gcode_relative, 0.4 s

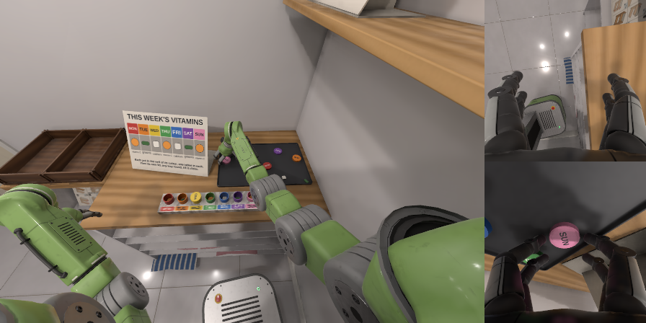R 724 -32 27, 30 20 -93, -55 83 0, 58, tips 18 -37 147, 18 37 146, -18 37 146, -18 -37 146. L 383 503 113, 8 27 -96, 96 -29 0, 126, tips 18 74 147, 18 -74 147, -18 -74 147, -18 74 147. Base. Camera 109 -13 696, 64 -12 -76, -19 -98 0

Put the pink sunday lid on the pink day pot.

T1 G91 G1 X0.0 Y0.0 Z0.0 A0.0 B0.0 C0.0 S37.0
T1 M100 (thumb) 0.0 10.2 -1.4
T1 M100 (index) 0.0 -13.6 -2.2
T1 M100 (middle) 0.0 -13.2 -1.9
T1 M100 (ring) 0.0 13.2 -1.9
